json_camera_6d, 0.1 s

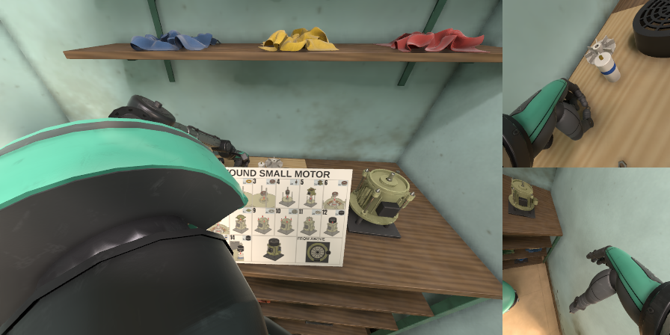R 421 245 -136, 1 77 63, 76 -42 50, 96, tips 15 -12 123, 21 106 124, 4 106 125, -13 107 122, -28 104 102. L -43 16 890, 2 78 63, -58 52 -63, 0, tips 18 -36 106, 19 -56 108, 6 -43 69, -10 -40 61, -21 -40 55. Base. Head 57 39. Camera 587, -1 -77 -63
{"right": {"position": [0.421, 0.245, -0.136], "rotation": [-0.655, -0.476, 0.587, 0.755, -0.420, 0.503], "gripper": 0.096, "thumb": [0.015, -0.012, 0.123], "index": [0.021, 0.106, 0.124], "middle": [0.004, 0.106, 0.125], "ring": [-0.013, 0.107, 0.122], "little": [-0.028, 0.104, 0.102]}, "left": {"position": [-0.043, 0.016, 0.890], "rotation": [0.816, 0.355, -0.456, -0.578, 0.522, -0.628], "gripper": 0.000, "thumb": [0.018, -0.036, 0.106], "index": [0.019, -0.056, 0.108], "middle": [0.006, -0.043, 0.069], "ring": [-0.010, -0.040, 0.061], "little": [-0.021, -0.040, 0.055]}, "base": [0.000, 0.000, 0.000], "head": [0.993, 0.681]}

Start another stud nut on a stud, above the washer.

{"right": {"position": [0.420, 0.245, -0.137], "rotation": [-0.655, -0.476, 0.587, 0.755, -0.421, 0.503], "gripper": 0.096, "thumb": [0.015, -0.012, 0.123], "index": [0.021, 0.106, 0.124], "middle": [0.004, 0.106, 0.125], "ring": [-0.013, 0.107, 0.122], "little": [-0.028, 0.104, 0.102]}, "left": {"position": [-0.034, -0.002, 0.873], "rotation": [0.815, 0.350, -0.461, -0.579, 0.524, -0.625], "gripper": 0.000, "thumb": [0.018, -0.039, 0.104], "index": [0.019, -0.052, 0.106], "middle": [0.006, -0.043, 0.067], "ring": [-0.010, -0.041, 0.059], "little": [-0.021, -0.040, 0.054]}, "base": [0.000, 0.000, 0.000], "head": [0.992, 0.681]}
